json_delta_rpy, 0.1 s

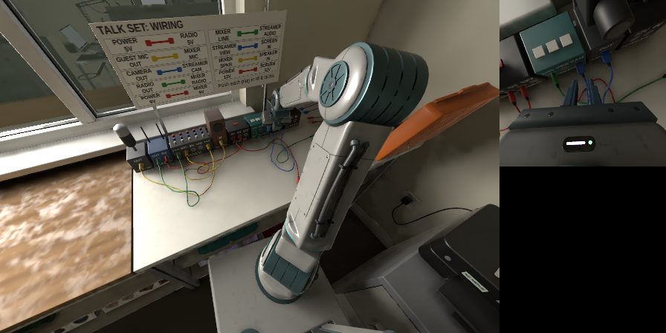R 576 -173 82, 48 -9 -87, -20 -98 0, 18. Base. Camera -3 126 548, 62 -21 -75, -32 -95 0

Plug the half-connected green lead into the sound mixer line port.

{"arm": {"position": {"x": -2.3, "y": -19.7, "z": -1.4}, "rotation": {"roll": 0.1, "pitch": 0.0, "yaw": -5.9}}}
